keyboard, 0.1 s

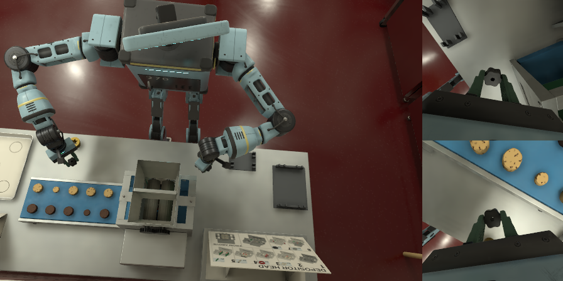R -532 1389 491, 15 97 -18, -79 1 -62, 34. L 79 1315 457, 3 100 0, -66 2 -75, 34. Base. Camera 1506, 7 91 40, 100 -7 0

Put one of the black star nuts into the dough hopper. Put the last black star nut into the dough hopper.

R> d12 r11 s8 q6 x34 L> r16 s15 k1 q2 x34
